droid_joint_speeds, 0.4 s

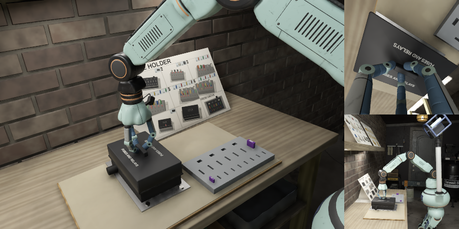R joints -32 45 78 -3 53 -149, 495 320 110, -2 0 -100, -100 -6 2, 19, tips 0 -23 145, 13 7 146, -13 7 146. Torso joints 306. Base. Camera -175 546 555, 80 -41 -44, -48 -87 -6

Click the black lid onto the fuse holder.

[0.00, 0.00, -0.01, 0.00, 0.01, 0.00, 0.51, 0.000, -0.064, 0.001, 0.053, 0.032, 0.001, -0.063, 0.039, -0.002, 0.000, 0.000, 0.000, 0.000]
